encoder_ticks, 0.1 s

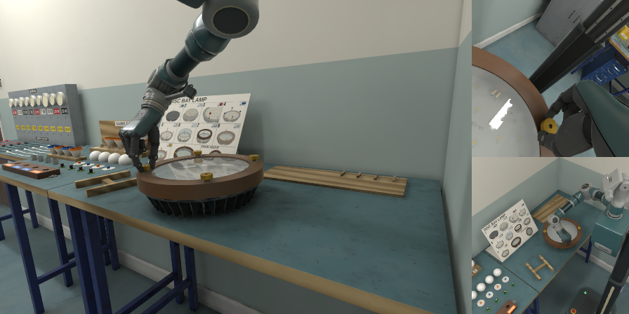R joints 72 27 -105 95 106 -84 -116, 355 -46 101, 0 0 -100, -100 -2 0, 9, tips 15 30 124, 16 63 125, 7 45 62, -10 43 56, -22 42 51. Torso joints 820. Base. Camera -85 -577 249, 83 52 -21, 52 -85 -5
2864,2359,855,3127,3252,1094,723,9,15,30,124,16,63,125,7,45,62,-10,43,56,-22,42,51,820,0,0,2048

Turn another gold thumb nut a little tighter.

2868,2359,852,3128,3257,1098,722,10,14,29,123,16,65,125,7,45,63,-11,43,56,-21,41,51,820,0,0,2048
